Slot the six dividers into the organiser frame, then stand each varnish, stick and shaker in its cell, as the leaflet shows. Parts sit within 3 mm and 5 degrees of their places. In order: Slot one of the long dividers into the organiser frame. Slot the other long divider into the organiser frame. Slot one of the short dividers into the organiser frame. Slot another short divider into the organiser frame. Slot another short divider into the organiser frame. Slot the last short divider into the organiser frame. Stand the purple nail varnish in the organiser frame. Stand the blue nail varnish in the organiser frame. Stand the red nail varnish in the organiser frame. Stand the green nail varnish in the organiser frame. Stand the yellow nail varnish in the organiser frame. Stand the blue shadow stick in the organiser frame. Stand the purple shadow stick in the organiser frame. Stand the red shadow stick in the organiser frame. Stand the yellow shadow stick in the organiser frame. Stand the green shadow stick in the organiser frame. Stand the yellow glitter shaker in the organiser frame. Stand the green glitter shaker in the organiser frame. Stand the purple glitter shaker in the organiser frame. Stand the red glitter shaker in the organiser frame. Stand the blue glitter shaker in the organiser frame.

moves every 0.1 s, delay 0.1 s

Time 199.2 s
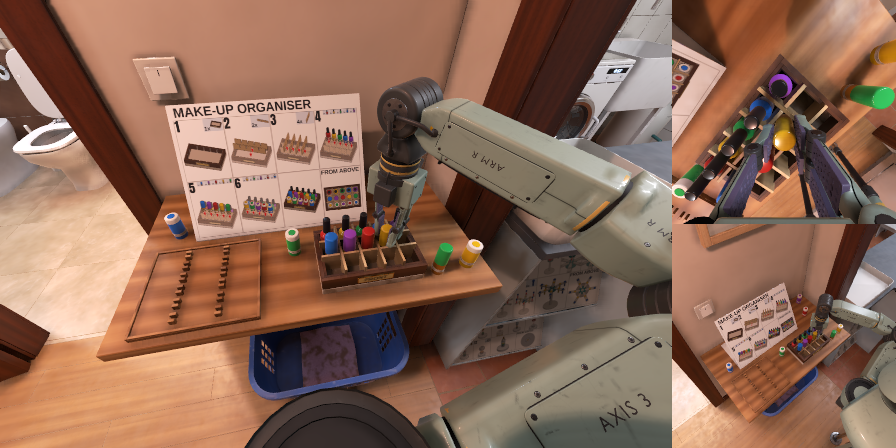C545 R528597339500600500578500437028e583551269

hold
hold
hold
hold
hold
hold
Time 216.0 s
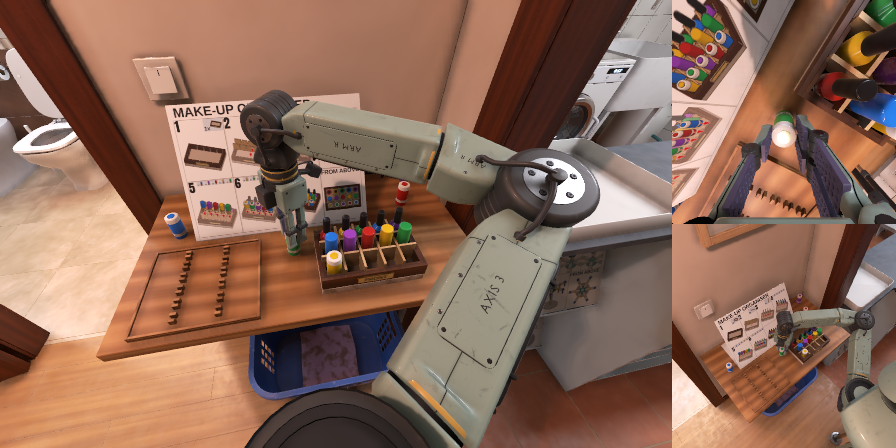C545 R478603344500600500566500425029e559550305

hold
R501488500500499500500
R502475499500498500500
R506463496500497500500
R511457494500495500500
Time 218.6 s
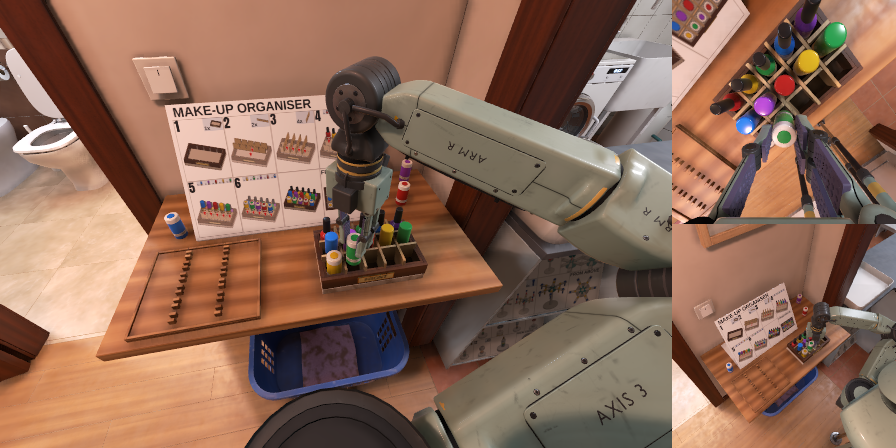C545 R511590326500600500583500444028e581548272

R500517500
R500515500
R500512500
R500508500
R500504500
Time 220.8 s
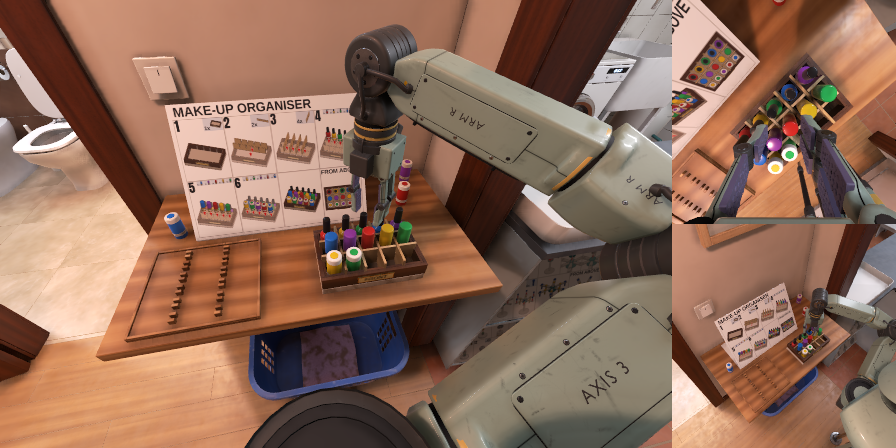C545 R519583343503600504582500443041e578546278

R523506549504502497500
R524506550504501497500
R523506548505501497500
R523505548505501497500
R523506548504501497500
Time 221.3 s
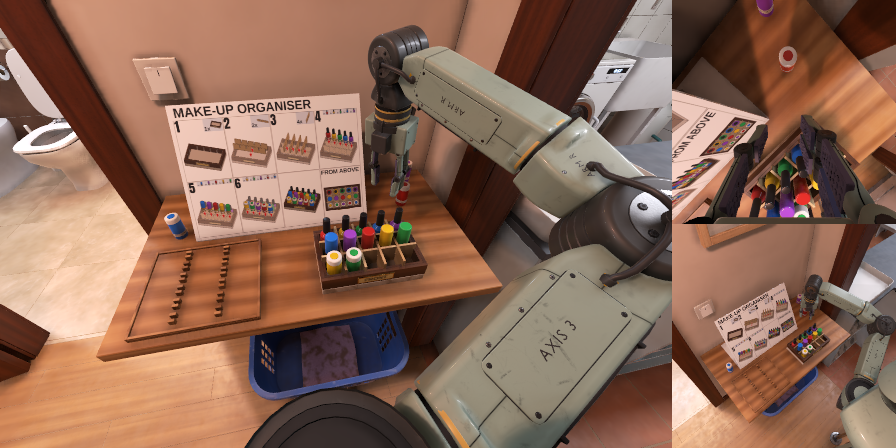C545 R532586369507599509580500440041e572548289

R523507550504502497500
R523506549505502497500
R523506549505501497500
R523506548504501497500
R522507547504501497500
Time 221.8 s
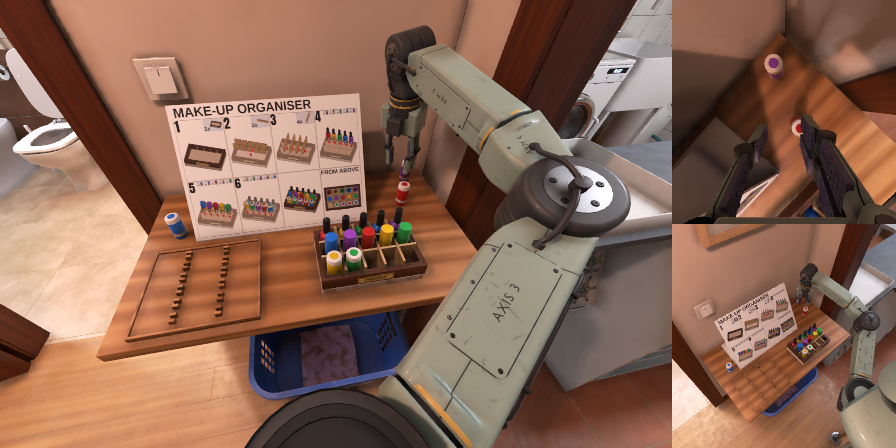C545 R544589395512598515579500438041e562550302

R521507545504501497500
R517510535504501497500
R512514525503501497500
R506513513
R502509505
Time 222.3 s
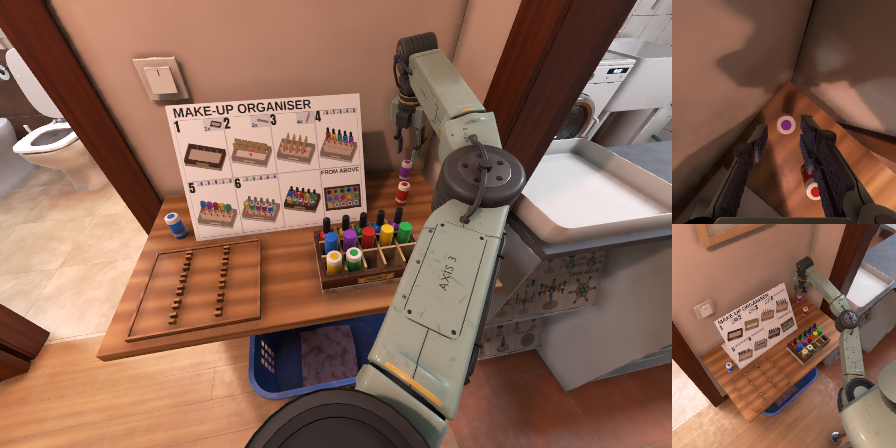C545 R554593415515597519578500437041e547555315

R501505501
hold
R500501500501500500500
R500501500
hold
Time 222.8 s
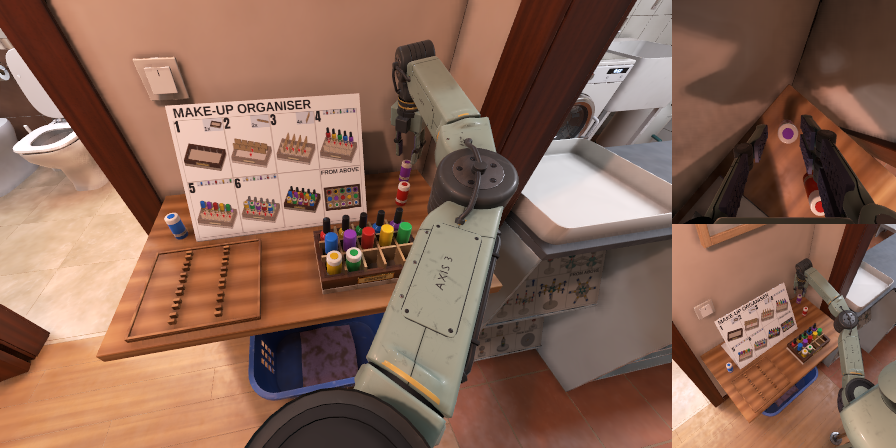C545 R554596416516597520578500437041e547556316

hold
hold
R500502497
R500505495
R501512496
R501518498500500500479
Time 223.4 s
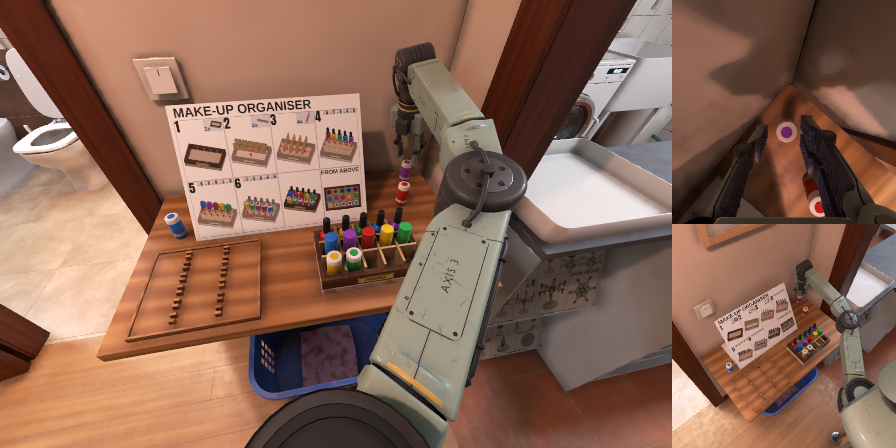C545 R554597415517596520578500437041e550556314

R500515500
R500506500
hold
hold
hold
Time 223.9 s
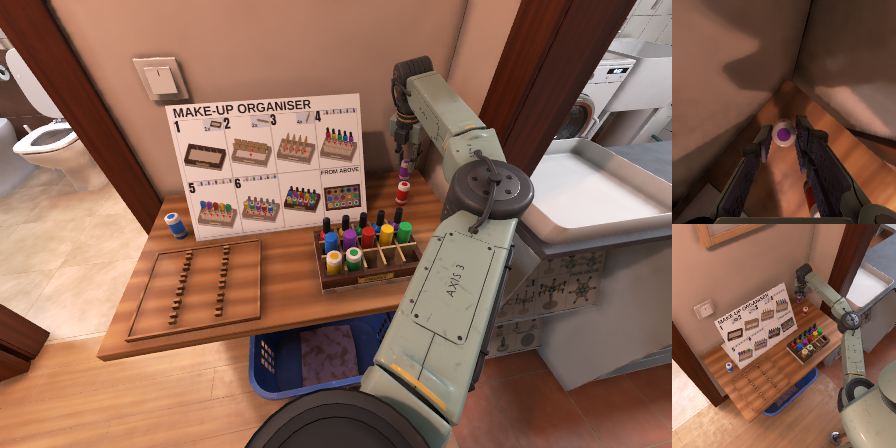C545 R554602415517596520577500437029e552559313

hold
R500487498
R498474495
R493466484
R489465472500500500490
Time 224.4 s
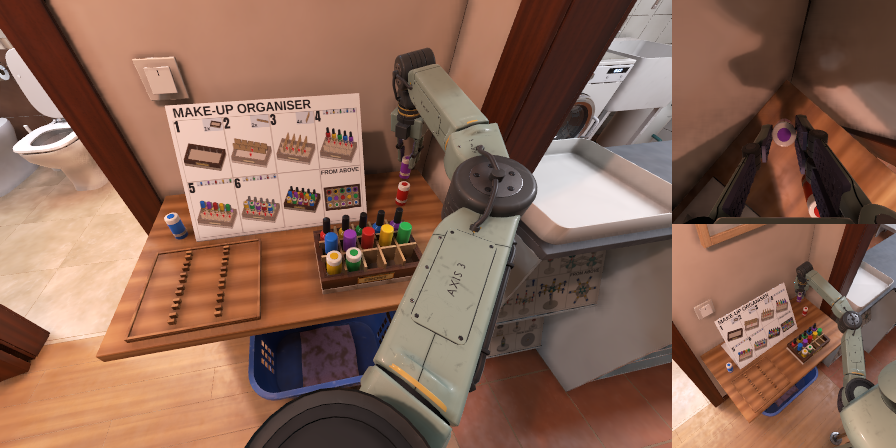C545 R554597414517596521578500437028e552556313

R486469462
R483476456
R482483453e525490471
R482486452
R481487451
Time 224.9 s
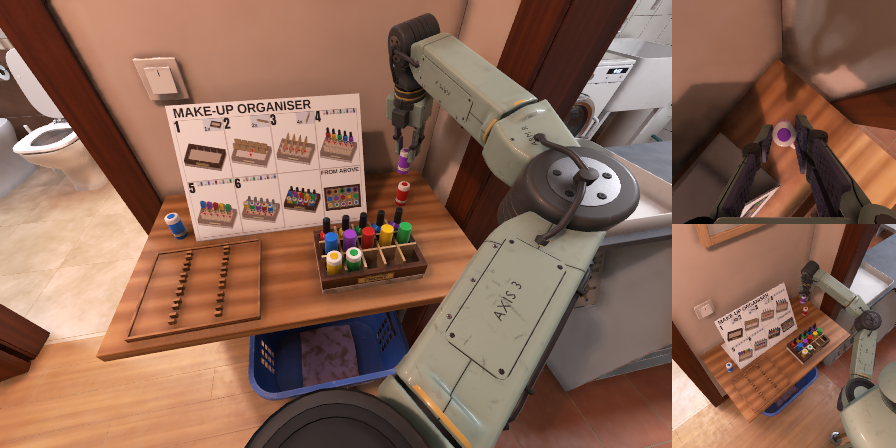C545 R546582394517596522578500437028e564547298

R481487452
R481488452
R481488451
R481488451
R482488452
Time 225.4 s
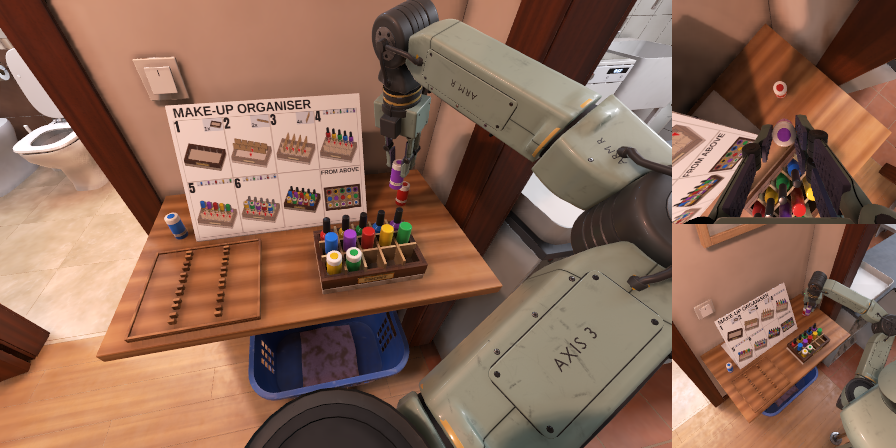C545 R536575368517596522578501437028e573541282

R481488452
R481489451
R481494450e506496479
R482501452
R484515459
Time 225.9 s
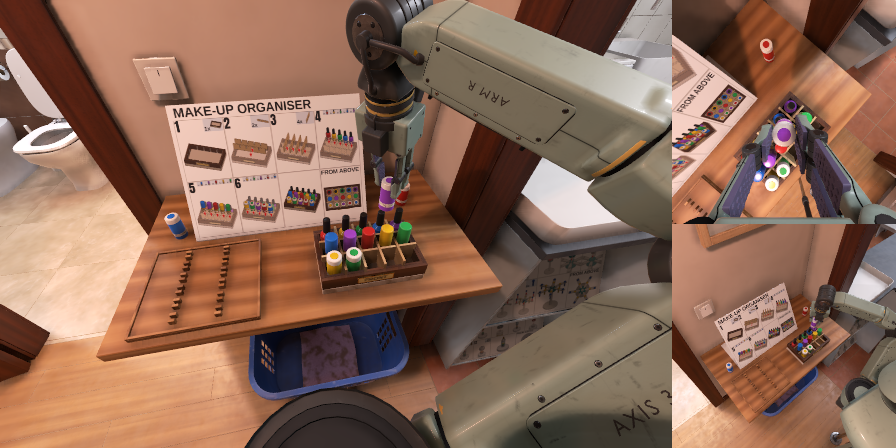C544 R526570342517596522578500437028e577537268

R486527466
R491531479
R496529491
R499520498
R500512499
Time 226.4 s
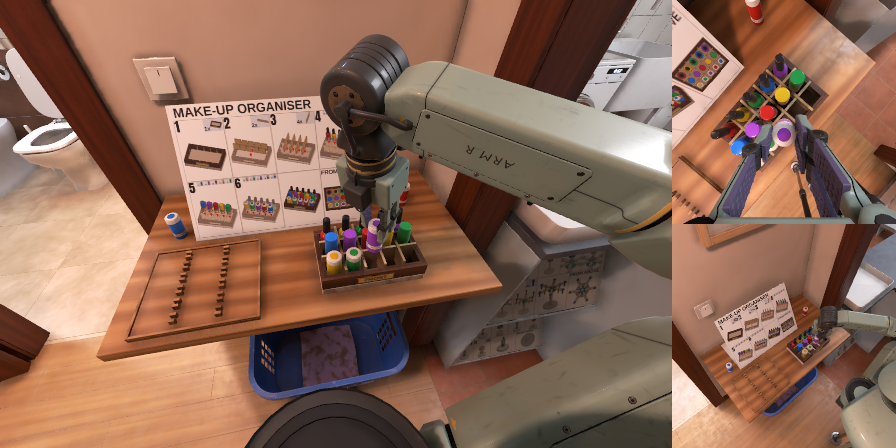C545 R520582327517596521578500437028e581540262

R500505499
hold
hold
hold
R500502500
R501505499
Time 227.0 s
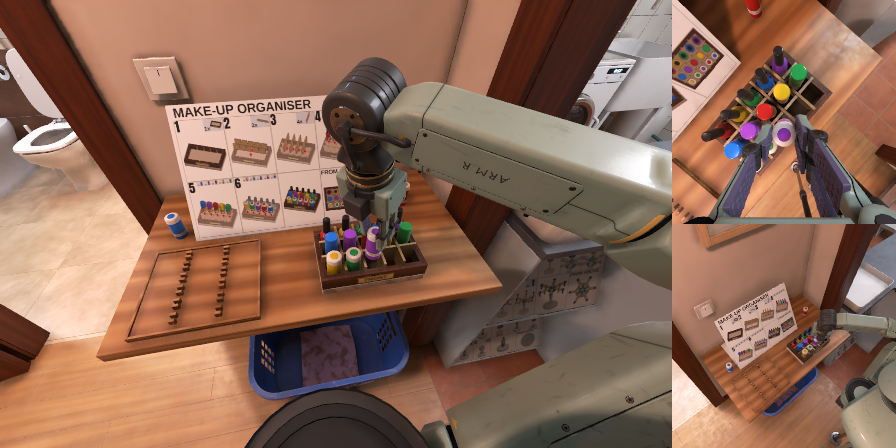C545 R520585327516596521577500437028e582542262

R501511499
R500517500
R499520500
R500518500
R500514500
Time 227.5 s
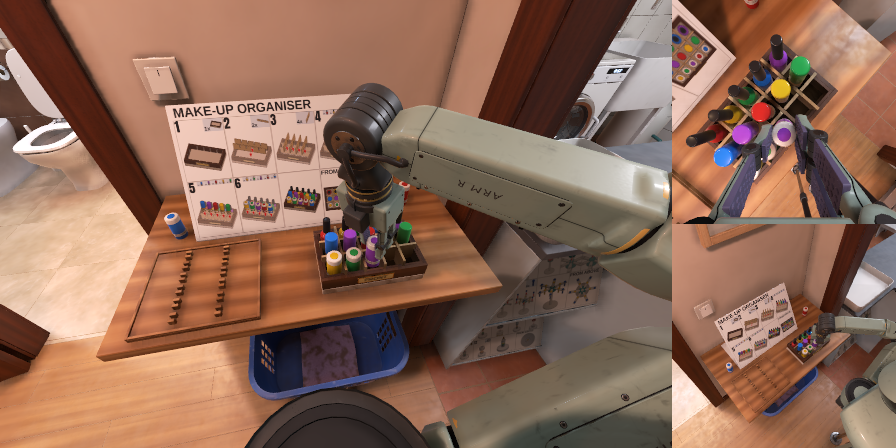C545 R520592327517596520577500437028e583544262

R500512500e502508502
R500508500
R500505500
hold
hold
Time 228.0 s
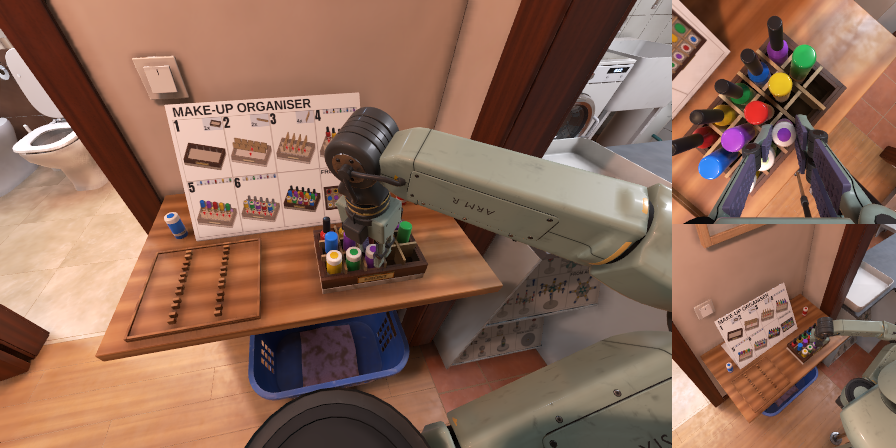C545 R520597327516596520578500437028e584547263

R500501500500500500510
R500501500500500500507
R500500500
hold
hold
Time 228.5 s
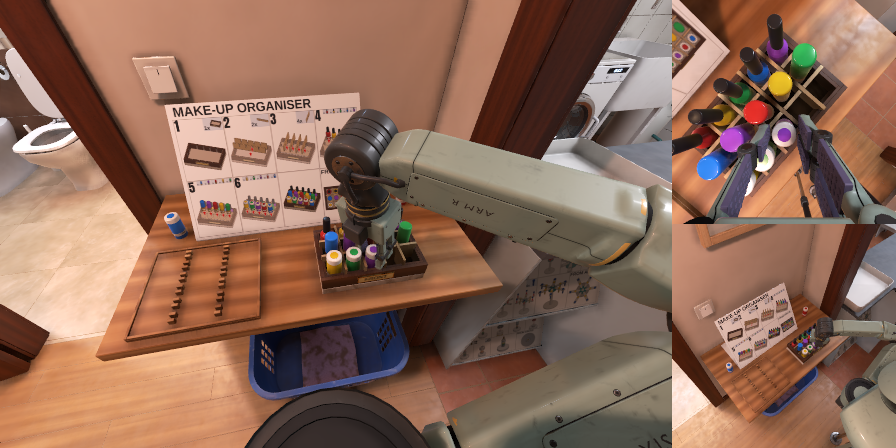C545 R520598327517596521578500437035e584547263

hold
R500486500500500500506
R501472502
R507468516498500501500
R514475532496500503500
R520485545495500503500
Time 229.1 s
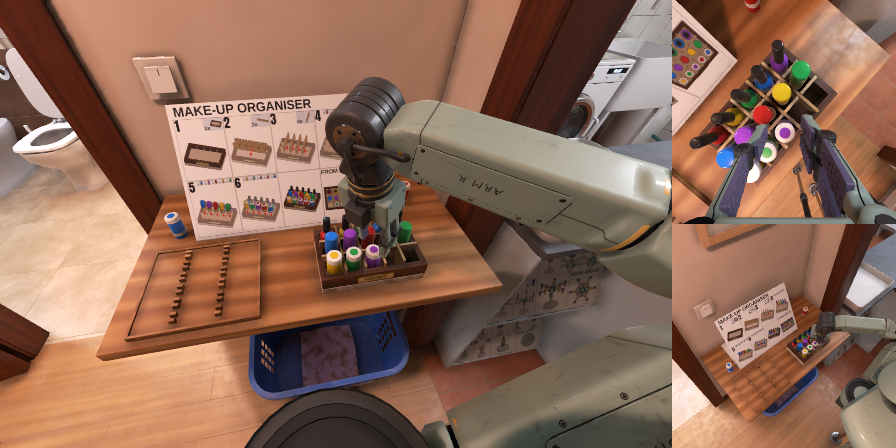C544 R521588330516597520578500437041e582544263

R522494550496500503500
R523498551496500503500
R523499551496500503500e490509532
R523498553497500503500
R523499553497500503500
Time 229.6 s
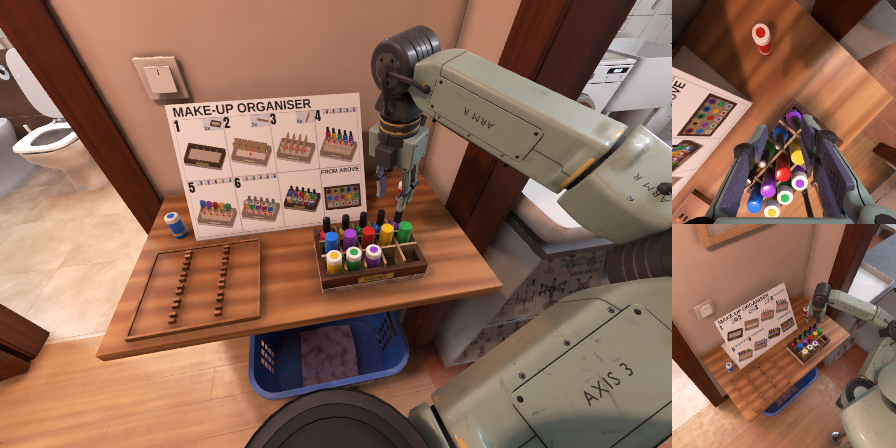C544 R533584355509599510578500437041e578546277

R523499553497500503500
R523501552496500503500
R521510547497500503500
R518520542497500502500
R511528526498500501500
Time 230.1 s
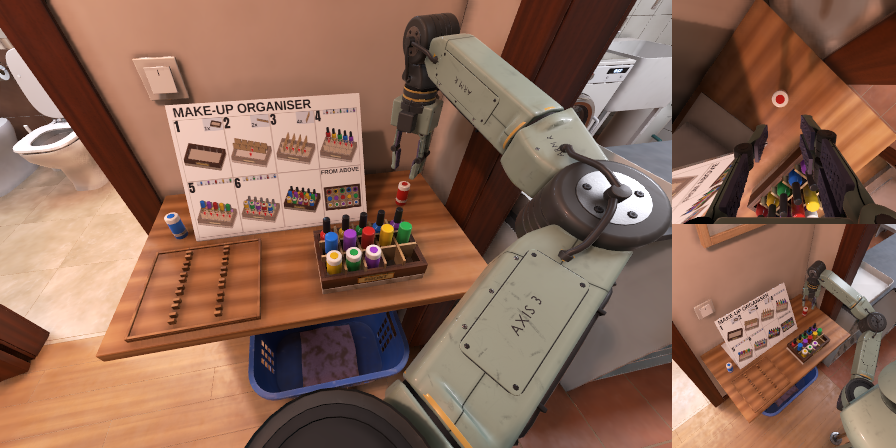C545 R545585382502600502578500437041e566549297

R504530510
R502522502501500500500
R500512500
R500505500
R500502500
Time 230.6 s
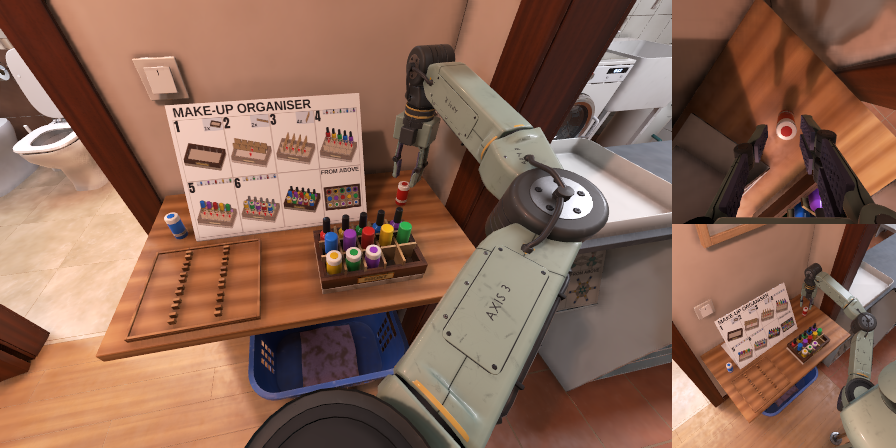C545 R548596389500600500578500437041e564555303

hold
hold
R499502497
R499505495
R499512496
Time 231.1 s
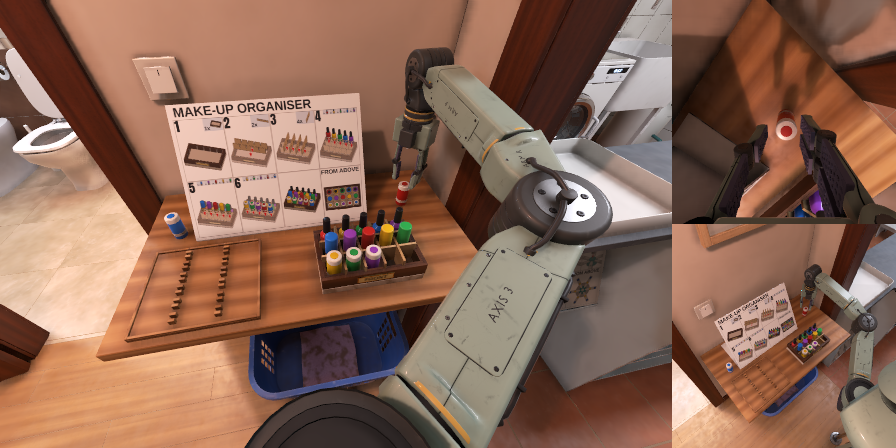C545 R548598388500600500578500437041e564556302

R499517499500500500479
R500513500
R500505500
hold
hold
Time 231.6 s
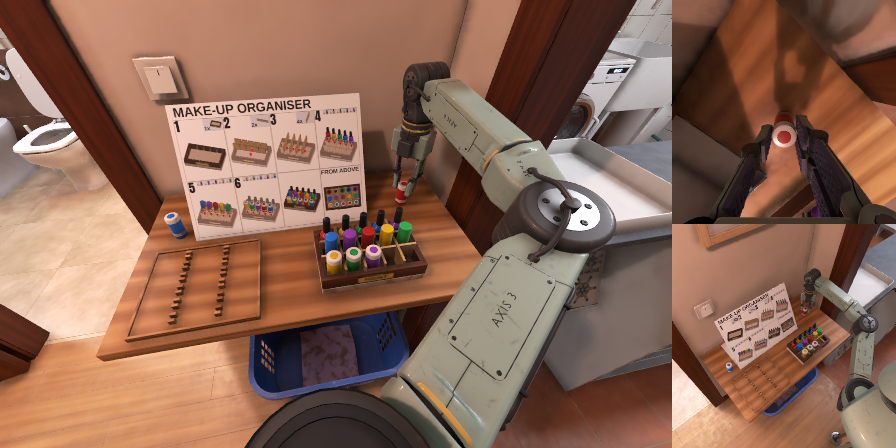C544 R547603388500600500578500437029e566558301

hold
hold
R497487499
R491473496500499500490
R481463490
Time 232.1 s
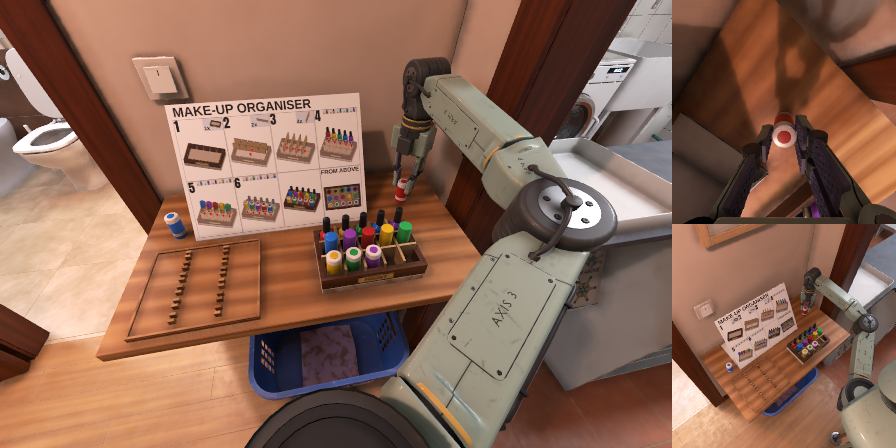C545 R546599387500600500578500437028e566557301

R473460484500498500500
R474462472
R480468461499498500500
R487474454e517489473
R490477450499498501500
